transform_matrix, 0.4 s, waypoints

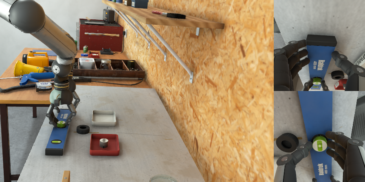R 429 -296 786, 1 1 -100, -93 36 0, 31, tips 0 -24 145, 23 22 146, 0 24 147, -23 23 146. L 486 -133 773, -8 -28 -96, 94 -35 2, 53, tips 0 37 145, 23 -35 146, 0 -33 146, -23 -29 145. Base. Camera 147 -1470 1320, 45 84 -30, 89 -45 8
right matrix: -0.358 -0.934 0.009 0.429 -0.934 0.358 0.011 -0.296 -0.014 -0.004 -1.000 0.786; gripper: 0.031; thumb: 0.000 -0.024 0.145; index: 0.023 0.022 0.146; middle: 0.000 0.024 0.147; ring: -0.023 0.023 0.146
left matrix: 0.338 0.937 -0.085 0.486 0.896 -0.349 -0.275 -0.133 -0.287 0.017 -0.958 0.773; gripper: 0.053; thumb: 0.000 0.037 0.145; index: 0.023 -0.035 0.146; middle: 0.000 -0.033 0.146; ring: -0.023 -0.029 0.145
base: 0.000 0.000 0.000

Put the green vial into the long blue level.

right matrix: -0.357 -0.934 0.009 0.429 -0.934 0.357 0.011 -0.296 -0.014 -0.004 -1.000 0.783; gripper: 0.032; thumb: 0.000 -0.025 0.145; middle: 0.000 0.025 0.147; ring: -0.023 0.024 0.146
left matrix: 0.336 0.937 -0.096 0.484 0.897 -0.350 -0.271 -0.134 -0.287 0.005 -0.958 0.770; gripper: 0.038; thumb: 0.000 0.020 0.142; index: 0.023 -0.023 0.144; middle: 0.000 -0.023 0.145; ring: -0.023 -0.020 0.143
